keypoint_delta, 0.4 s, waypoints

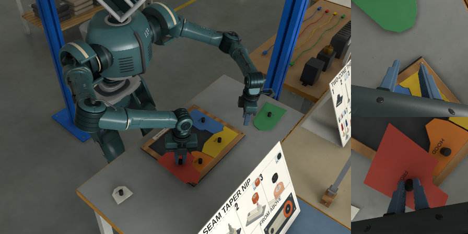R 34 997 790, 0 100 -3, 100 0 7, 15. L 314 1001 1018, 0 100 0, -7 0 -100, 36. Base. Camera 1072, 1 70 72, 100 -2 0

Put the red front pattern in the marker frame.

R524501657515500496485500494 L610502576507499499492499499 B500500500
